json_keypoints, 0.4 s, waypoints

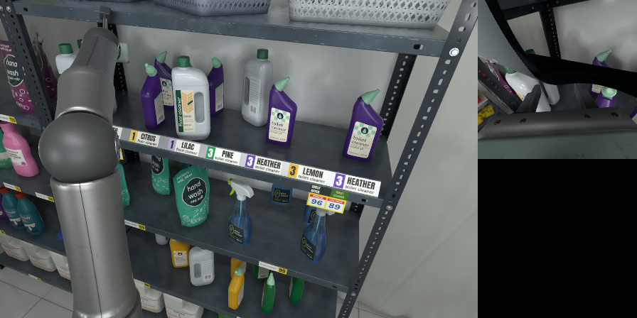R 577 366 1014, 74 59 -32, 60 -80 -10, 62. Base. Camera -143 -283 1240, 80 26 -54, 33 -94 3
{"arm": {"points": [488.5, 294.9, 1052.2, 552.8, 398.5, 1017.5, 601.7, 333.0, 1009.6]}, "base": [0.0, 0.0, 0.000]}

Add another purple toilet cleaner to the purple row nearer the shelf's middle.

{"arm": {"points": [483.0, 314.2, 1048.6, 581.6, 384.8, 1011.5, 598.8, 305.6, 997.6]}, "base": [0.0, -0.2, 0.000]}
